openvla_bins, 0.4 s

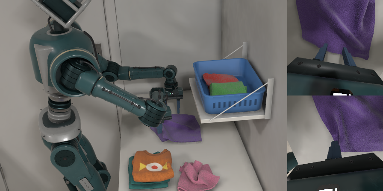R 74 164 1868, 6 81 58, 98 -16 12, 0. L 146 79 2015, 8 93 36, -100 6 6, 48. Base. Camera 1845, -8 -88 -48

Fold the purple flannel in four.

130 139 135 128 127 129 0 121 140 134 129 128 130 112 128 128 128
